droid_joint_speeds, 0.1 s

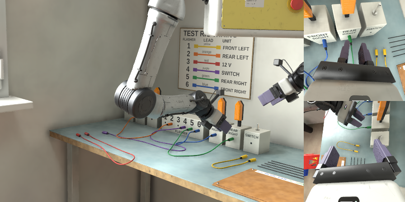R joints -36 3 -1 140 -135 73 -48, 239 -119 227, 41 68 -61, 80 -59 -12, 94. L joints 0 22 -43 103 -137 41 -36, 352 10 96, 31 -73 -61, -92 -39 0, 27. Torso joints 547. Base. Camera -1182 351 456, 99 -4 -17, -3 -100 2

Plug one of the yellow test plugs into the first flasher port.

[0.01, -0.01, -0.01, 0.00, -0.01, 0.00, 0.00, 0.00, 0.01, 0.00, -0.03, -0.01, 0.03, 0.01, -0.02, 0.71, 0.000, 0.000, 0.000, 0.00]
